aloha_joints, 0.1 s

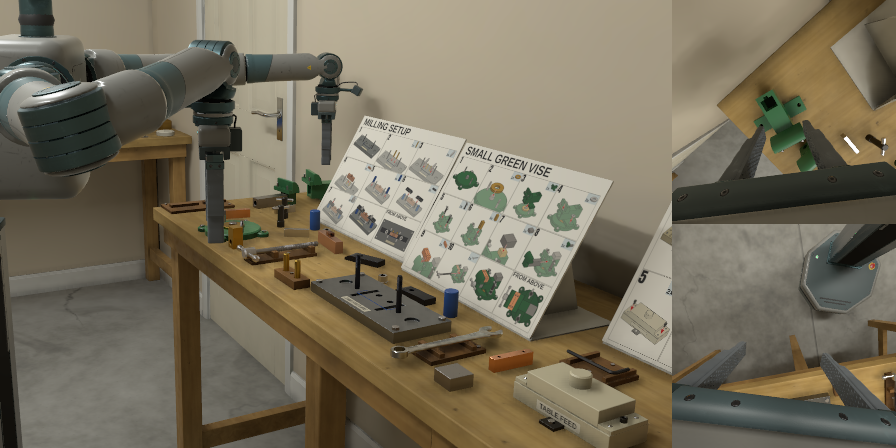R joints 94 77 -78 140 -78 99 -117, 375 -369 189, 0 0 -100, 0 100 0, 128. L joints 89 49 -84 49 -93 93 -12, 715 578 122, 0 0 -100, -20 -98 0, 64. Torso joints 708. Base. Camera 343 -1667 535, 17 95 -26, 98 -17 2
[1.546, 0.858, -1.473, 0.849, -1.631, 1.616, -0.210, 0.50, 1.634, 1.353, -1.365, 2.438, -1.358, 1.732, -2.038, 1.00, 0.708, 0.000, 0.000, 0.000]

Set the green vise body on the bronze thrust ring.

[1.543, 0.866, -1.482, 0.843, -1.625, 1.606, 0.099, 0.50, 1.634, 1.352, -1.365, 2.438, -1.357, 1.732, -2.038, 1.00, 0.708, 0.000, 0.000, 0.000]
